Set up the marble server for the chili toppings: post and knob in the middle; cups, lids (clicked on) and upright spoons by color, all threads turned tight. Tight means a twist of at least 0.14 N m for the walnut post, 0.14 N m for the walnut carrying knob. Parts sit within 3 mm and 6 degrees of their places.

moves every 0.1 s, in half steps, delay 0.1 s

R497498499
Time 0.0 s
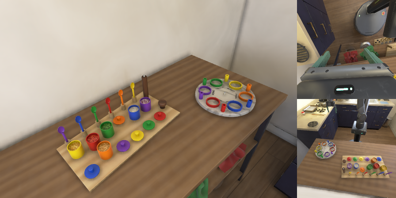C541 R666592332500600500414500448110e599496279

B505498500
B517494500
B532489500
R496502508 B541485500
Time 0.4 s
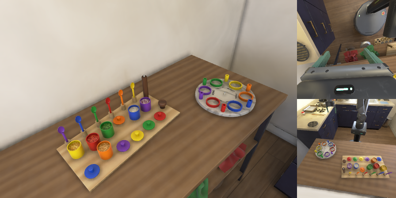C541 R665591336500600500414500448110e598496282

B541485500
B532488500
B516494500
hold
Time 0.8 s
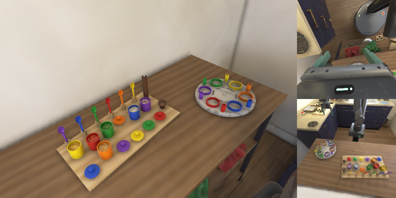C541 R661592355500600500414500448110e595496300

hold
hold
hold
hold
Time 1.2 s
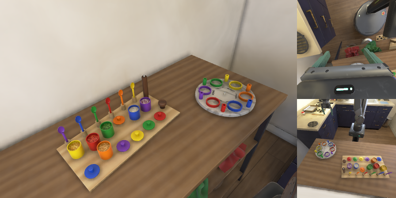C541 R661592353500600500414500448110e595496300

hold
hold
R485496506500498500460
R466492514500496500460
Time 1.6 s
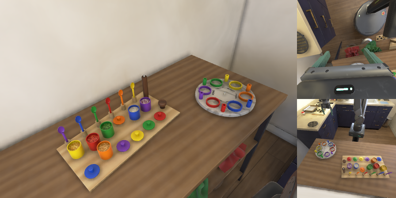C541 R661592354500600500414500448110e595496301

R440492526500490500460
R421492537500486500500
R407492544500482500460
R401494546500480500461
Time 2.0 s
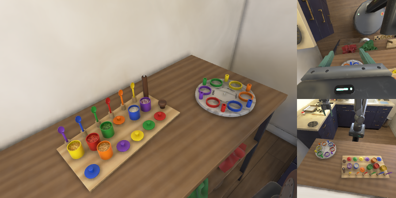C541 R647590360500600500419500441072e590495299

R399496547501480502500
R401496546501480502500
R401496546500480500500
R399498547500480500500
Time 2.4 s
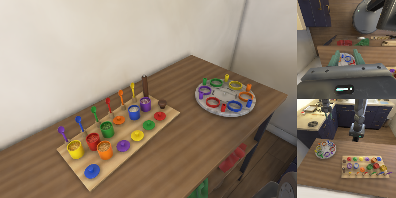C541 R626589371500600500429500429044e583494297

R399498547501480502500
R400498549501480502500
R400498549501480502500
R399498547501482502500
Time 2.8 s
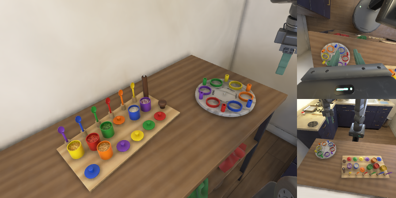C541 R604589381501600500441500420044e579494299

R399498547501480502500
R401498546501480502500
R402500548501480502500
R400500549500480500500
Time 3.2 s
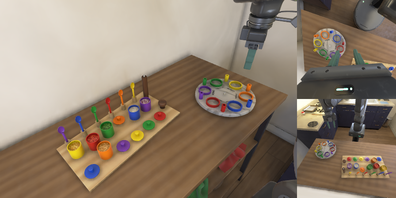C541 R582589392500600500453500412044e575495305

R399502547500480500500
R401504546501480502500
R402504545501480502500
R404506547501480502500
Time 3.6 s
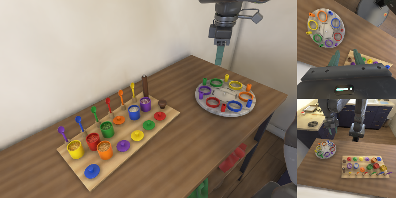C541 R560589403501600500467500405044e568498315

R402510548501482502500
R402512545500482500500
R404514544500480500500
R404518544501480502500
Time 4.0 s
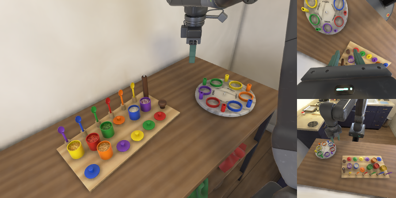C541 R539592413501600500482500402044e558504326

R404522544501480502500
R404524544501480502500
R407528544501480502500
R408534543501480502500
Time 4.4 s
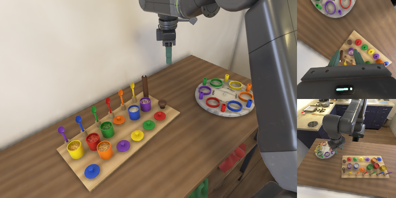C541 R517597424500600500497500400044e547514337

R412540541501480502500
R415548539500480500500
R428558533500482500500
R443564527501486502500
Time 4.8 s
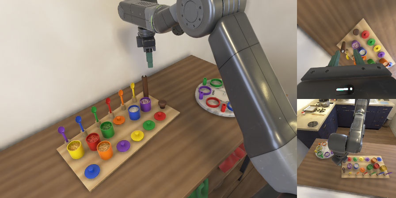C541 R498607433501600499512499401044e534528348

R467554515501490502500
R487538506501494502500
R498518501
hold
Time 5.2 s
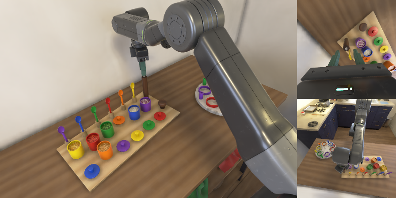C541 R492618436500600500519500402044e528538353

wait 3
R502498496
hold
R502496496
hold
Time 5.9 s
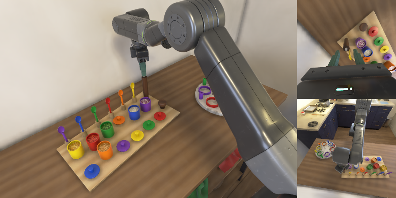C541 R492618436500600500519500402044e528538353

hold
hold
R504510499
R507522500
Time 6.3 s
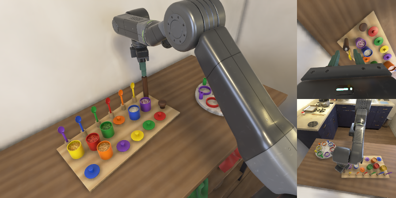C541 R492618436500600500519500402044e528537353

R506536501
R503542501
R501548497
R501546497
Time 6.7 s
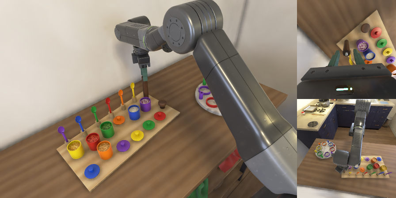C541 R493626436500600500519500402044e527540354

R502536499
R502526499
hold
R501502497
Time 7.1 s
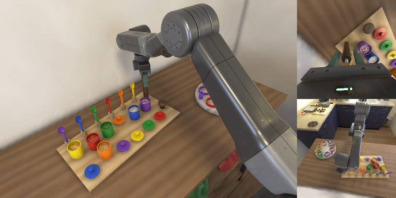C541 R493634436500600500519500402044e526542356

R501498497500500500460
R501498497500500500460
R502498499500500500460
R502498499
hold
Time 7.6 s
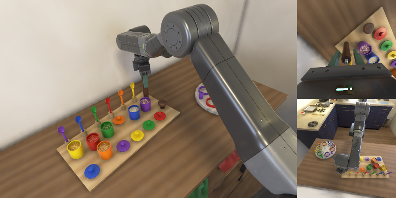C541 R493634436500600500519500402036e526543356

R501498497500500500474
R501496497
R502482499
R503462498500498500500
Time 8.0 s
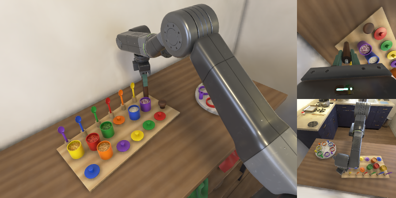C541 R493634436500600500519500402025e526543356

R511442498500492500500
R523434499500484500500
R554438497500476500500
R583454494500470500500
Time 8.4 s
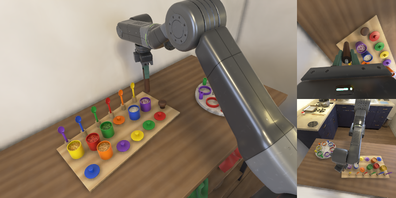C541 R496622436500600500527500404025e529538354

R602474493500468500500
R609490493500466500500
R612498494500464500500
R614498492500464500500
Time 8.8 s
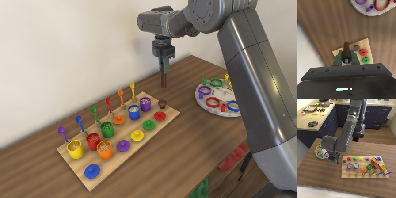C541 R519617435500600500550500414025e540528351

R614498492500464500500
R614498492500464500500
R614498492499464498500
R612496494502466499500
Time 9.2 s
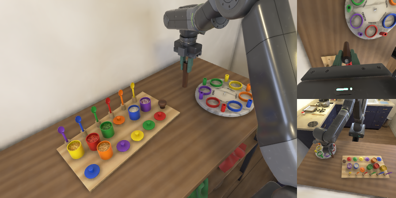C541 R544617434499600500572500431025e553522350

R612498494502466499500
R612498491500464500500
R611500492500464500500
R609504493500464500500
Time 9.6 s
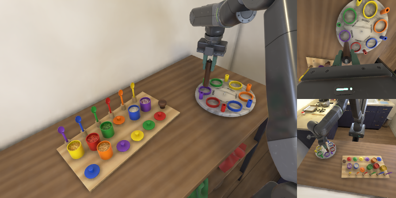C541 R569617433499600500588501452025e564518349

R599520493501466497500
R582538492501470497500
R550542495500478500500
R522536497500488500500
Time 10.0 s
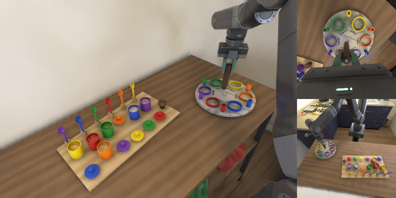C541 R589623432500600500597500474025e574519351

R505518497
R501504497
hold
hold
hold
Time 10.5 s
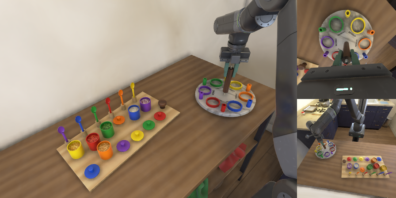C541 R590627432500600500597500478025e575521353

R498498497
R495498496
R498498497500498500500
hold
hold
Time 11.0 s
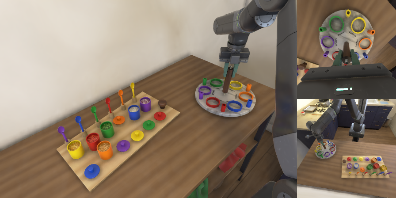C541 R590627432500600500598500478025e575521353

R498498497
hold
R499500498
R501504497
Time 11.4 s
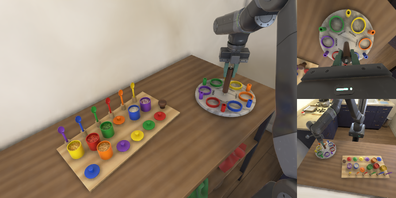C541 R590627432500600499598500478025e575521353

R501508497
R501508497
R499506498
R498504497
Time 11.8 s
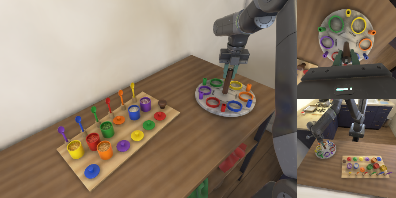C541 R590629432500600499598500478025e575522354

R498504497
R501504497
R499504498
R499508498
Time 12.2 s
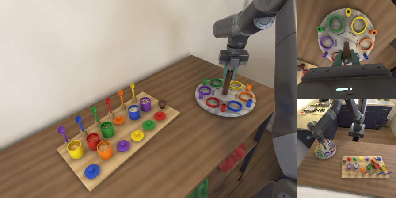C541 R590630431500600499598500478025e575522355

R499498498
hold
hold
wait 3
R501498497500546500500
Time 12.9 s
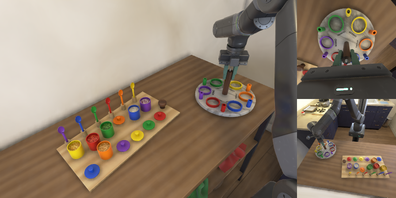C541 R590630431500600499598500478025e575522354

R501498497502592499500
R501498497502608499500
R499498498500608500500
R499498498500608500500
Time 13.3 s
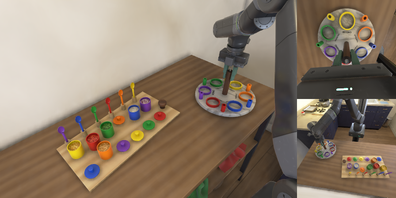C541 R590630431500600500565500424025e575522354

R499498498502608499500
R499498498502610499500
R499498498500610500500
R499498498500608500500
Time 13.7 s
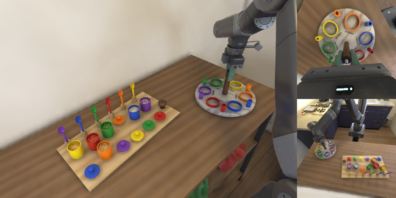C541 R590630431500600500488500401025e575522354

R499498498500608500500
R499498498499610498500
R499498498499610498500
R500498500500608500500
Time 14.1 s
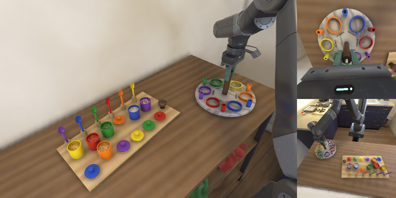C541 R590630431500600500419500441025e575522354

R500500500500608500500
R500500500500608500500
R500500500500608500500
R500500500500610500500
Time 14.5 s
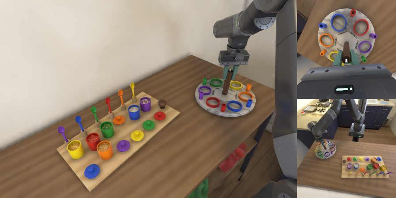C541 R590630431500600500402500519025e575522354

R500500500500610500500
R500500500500608500500
R500500500500608500500
R502500499500610500500
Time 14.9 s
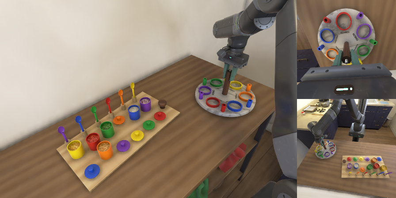C541 R590631431500600500447500585025e575522354

R502500499500610500500
R502500499500608500500
R502500499500608500500
R501500497500610500500
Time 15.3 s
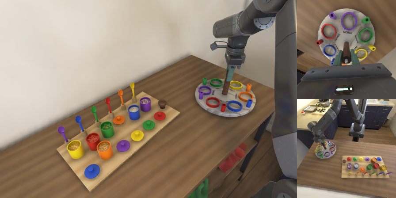C541 R590631431500600500526500596025e575522354

R501500497500610500500
R501500497500608500500
R501500497500602500500
R501500497500572500500
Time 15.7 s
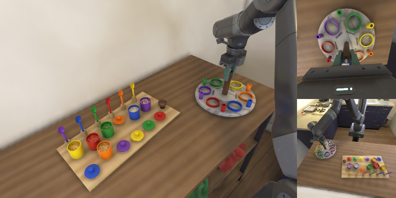C541 R590631431500600500588500547025e575522354

R501500497500540500511
R501500497500516500500
R501500497500504500500
hold
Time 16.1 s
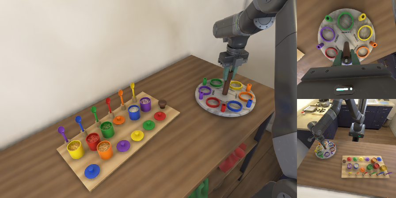C541 R590631431500600500598500521025e575522354

hold
hold
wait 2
R499498498500458500500
R499498498500414500500
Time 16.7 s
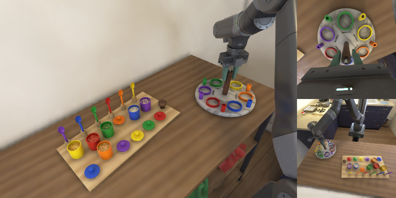C541 R590631431500600500598500521036e575522355

R499498498500398500500
R501498497500398500500
R499498496500398500500
R498498497500398500500
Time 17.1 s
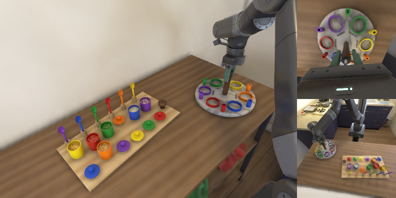C541 R590631432500600500561500579036e575523355

R499498498501398502500
R501498497501398502500
R501498497500398500500
R498498497500398500500
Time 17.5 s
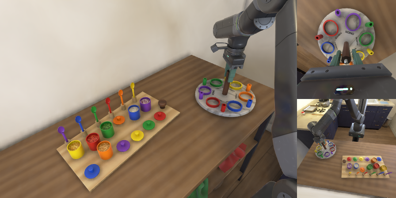C541 R590631432500600500488500599036e575522354

R498498497500398500500
R501498497500398500500
R501498497500398500500
R501498497500398500500
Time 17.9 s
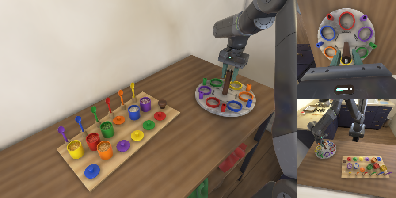C541 R590631431500600500422500563036e575522354

R499498498500398500500
R499498498500396500500
R498498497500396500500
R499498496500398500500
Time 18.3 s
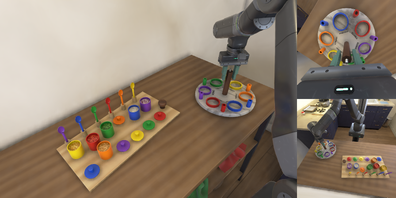C541 R590631432500600500400500490036e575523355

R501498497500398500500
R501498497500398500500
R499498498501398502500
R499498498501398502500
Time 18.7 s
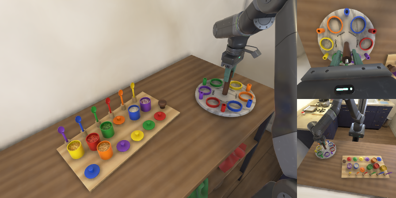C541 R590631431500600499436500423036e575523355

R501496497502398499500
R501498497502398499500
R498498497500398500500
R498498497500398500500
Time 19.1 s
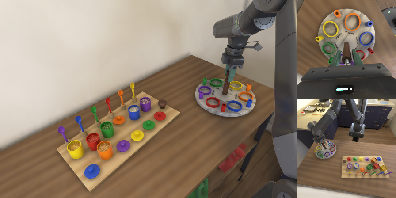C541 R590631431500600500508500400036e575522354

R499498498500398500500
R501498497500398500500
R501498497500398500500
R501498497500404500500
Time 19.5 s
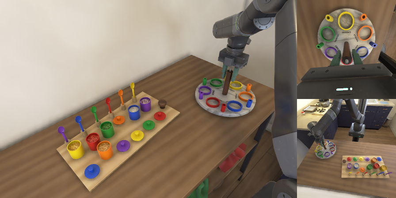C541 R590631431500600500575500434036e575522355

R498498497500430500500
R498498497501462502500
R499498498501484502500
R501498497500496500500
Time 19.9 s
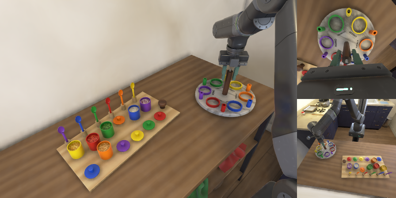C541 R590631431500600500598500481036e575522354

hold
R501498497500500500464
hold
hold
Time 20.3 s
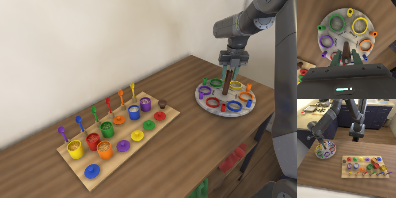C541 R590631431500600500599500483036e575522355

R498498497
hold
hold
R501498497500508500500
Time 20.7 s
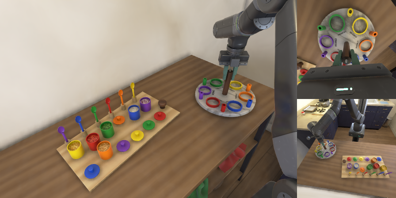C541 R590631431500600500599500483025e575522355

R501498497500544500500
R501498497502582499500
R501498497502598499500
R501498497500602500500
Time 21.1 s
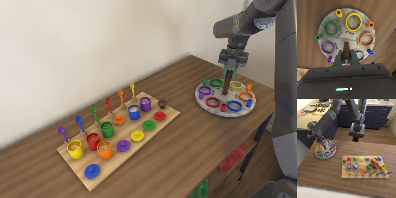C541 R590631431500600500583500445025e575522354

R499498498500602500500
R499498498499602498500
R499498498499602498500
R499498498500602500500
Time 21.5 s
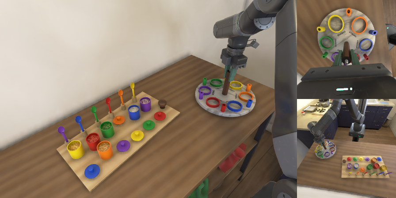C541 R590631431499600500521500402025e575522355

R499498498499602498500
R499498498499604498500
R499498498500604500500
R499498498500602500500
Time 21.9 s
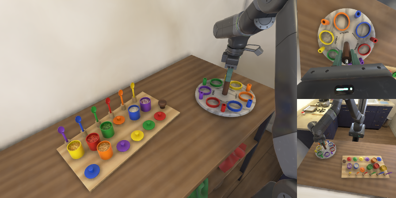C541 R590631431500600500446500416025e575522354

R499498498500602500500
R499498498500602500500
R499498498500602500500
R499498498500602500500
